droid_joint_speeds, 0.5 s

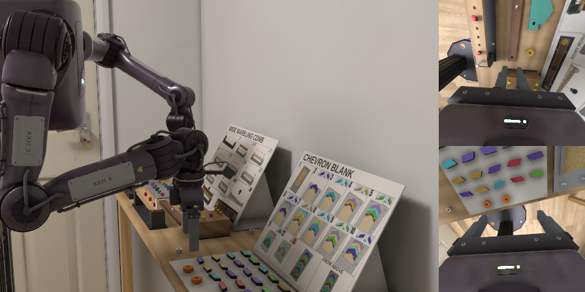R joints -12 1 -19 117 -9 -106 27, 360 -104 124, 0 0 -100, 0 -100 0, 110. L joints 88 73 -118 105 -60 -8 40, 389 372 112, 0 0 -100, 99 16 0, 20. Torso joints 850. Base. Camera 229 -1284 531, 16 97 -17, 99 -17 -1

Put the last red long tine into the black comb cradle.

[0.00, 0.00, -0.01, 0.00, 0.00, 0.00, 0.01, 0.00, -0.10, -0.62, 0.17, -0.29, -0.09, 0.07, 0.38, 0.82, 0.000, 0.000, 0.000, 0.000]
